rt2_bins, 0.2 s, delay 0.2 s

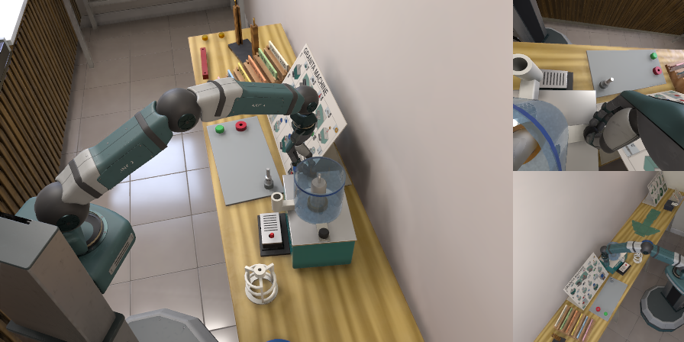R 510 -465 961, -22 -56 -80, 30 74 -60, 12, tips 15 33 124, 24 60 126, 7 61 125. Base. Camera -386 -654 1954, 63 25 -74, 31 -95 -6

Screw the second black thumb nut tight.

0 129 126 128 126 120 53 255 128 128 128 128 128 128 128 128 128 128 128 128
